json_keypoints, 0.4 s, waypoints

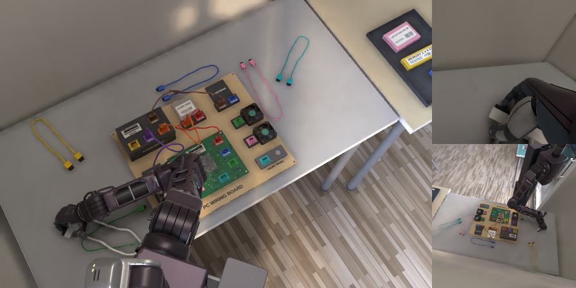R 418 -145 13, 2 34 -94, 100 -7 0, 24, tips 13 14 104, 13 64 105, 6 37 63, -8 34 55, -18 33 50. Base. Camera -74 105 1583, 9 -39 -92, -95 -31 3
{"arm": {"points": [415.5, -185.9, 126.0, 396.2, -143.2, 13.4, 439.8, -146.0, 13.3], "thumb": [12.6, 14.3, 104.3], "index": [12.6, 64.4, 105.1], "middle": [5.5, 36.9, 62.5], "ring": [-8.3, 33.5, 55.4], "little": [-17.7, 32.7, 50.2]}, "base": [0.0, 0.0, 0.000]}

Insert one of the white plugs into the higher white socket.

{"arm": {"points": [415.5, -186.7, 125.8, 399.9, -144.3, 13.2, 436.3, -146.7, 13.1], "thumb": [12.6, 19.3, 104.3], "index": [12.6, 60.4, 105.1], "middle": [5.5, 36.8, 62.6], "ring": [-8.3, 33.5, 56.2], "little": [-17.2, 32.7, 49.7]}, "base": [-0.1, -0.1, 0.000]}
